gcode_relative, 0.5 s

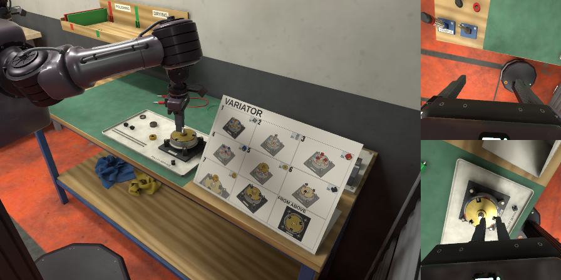R 465 -287 115, -1 0 -100, -94 -34 1, 22. L 361 453 280, 0 0 -100, 0 -100 0, 110. Base. Camera -254 -843 661, 71 43 -56, 52 -86 0

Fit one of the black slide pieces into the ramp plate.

T1 G91 G1 X-74.3 Y-20.2 Z-56.8 A0.0 B-0.2 C18.3 S21.7
T2 G91 G1 X-0.5 Y-0.6 Z0.4
